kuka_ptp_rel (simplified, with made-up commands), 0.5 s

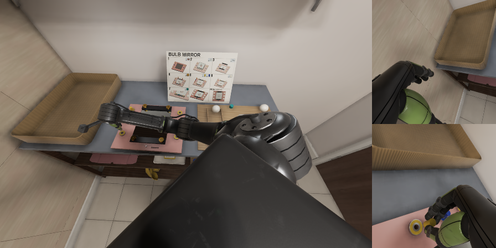R joints 42 7 -44 84 6 -85 48, 574 -46 80, 0 0 -100, 99 -11 0, 6, tips 15 35 124, 24 56 126, 6 56 125, -10 43 56, -22 42 51. L joints 114 62 -73 111 86 -97 48, 442 275 449, 0 0 -100, -100 0 0, 96, tips 15 12 123, 21 -106 124, 4 -106 125, -13 -107 122, -28 -104 102. Torso joints 462. Base. Head -44 55. Camera 76 -47 620, 41 -40 -82, -69 -72 0

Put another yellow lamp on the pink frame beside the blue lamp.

R: PTP_REL {A1 0.13, A2 -0.29, A3 -0.04, A4 -0.57, A5 -0.12, A6 0.26, A7 -0.01}
R: GRIP(0.0)
L: PTP_REL {A1 -0.05, A2 0.03, A3 -0.02, A4 -0.07, A5 -0.02, A6 0.06, A7 -0.09}
